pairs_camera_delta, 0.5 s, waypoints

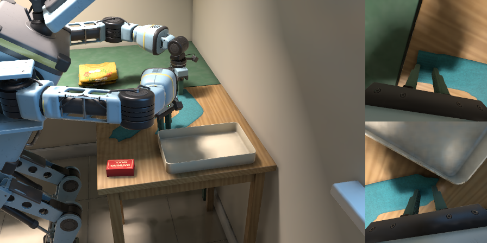R -66 28 1384, 1 86 52, -59 42 -68, 30. L -16 -138 1656, 1 85 53, 34 50 -80, 30. Base. Camera 756, 0 -85 -52

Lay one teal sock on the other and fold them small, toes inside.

R: position x=+7 y=-3 z=+10 rotation rx=-0.3 ry=+0.0 rz=+0.1 grip=-22 | L: position x=+5 y=+8 z=-8 rotation rx=-0.2 ry=-0.3 rz=+0.3 grip=-19 | base forward=+0 left=+0 turn_left=+0.0
